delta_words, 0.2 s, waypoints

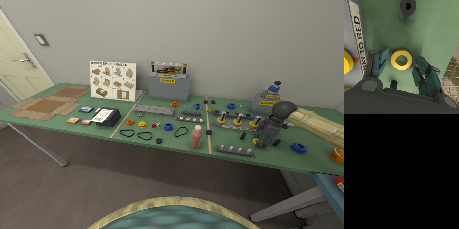R 521 563 423, 0 100 0, -38 0 -93, 71. Base. Camera 1455, 0 65 76, 100 0 0

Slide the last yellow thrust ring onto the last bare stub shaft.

R down 6 tipaway 0 B500500501
